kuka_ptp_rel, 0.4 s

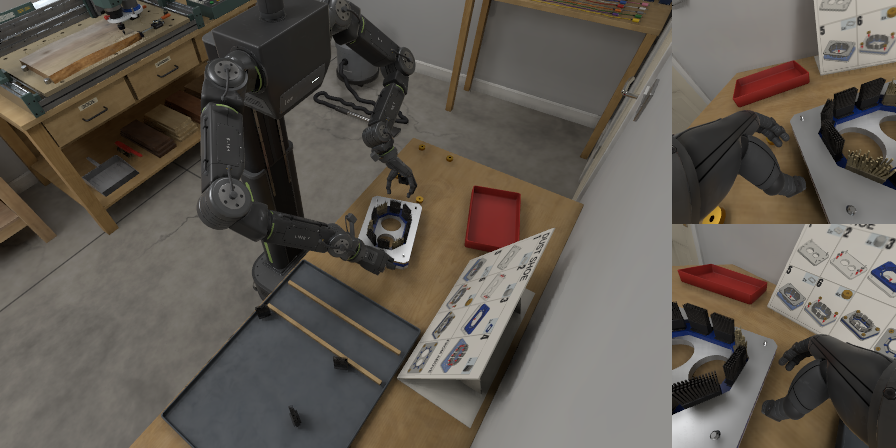R joints 64 51 -108 92 45 -14 68, 496 -170 901, -13 40 -91, 98 22 -4, 50, tips 13 8 104, 20 70 106, 6 71 105, -9 34 55, -18 33 50. L joints 30 43 -82 116 -6 -69 121, 406 94 899, 14 -39 -91, -90 -42 4, 50, tips 12 -8 104, 20 -70 105, 5 -71 105, -8 -34 56, -18 -32 51. Torso joints 884. Base. Camera 823 -736 1873, -41 48 -78, 80 59 -5

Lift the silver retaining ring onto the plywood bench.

R: PTP_REL {A1 -3.15, A2 -0.95, A3 3.26, A4 0.05, A5 -3.08, A6 -1.69, A7 1.41}
R: GRIP(50.3)
L: PTP_REL {A1 -0.19, A2 -2.33, A3 0.20, A4 -2.23, A5 -0.30, A6 -0.02, A7 -0.28}
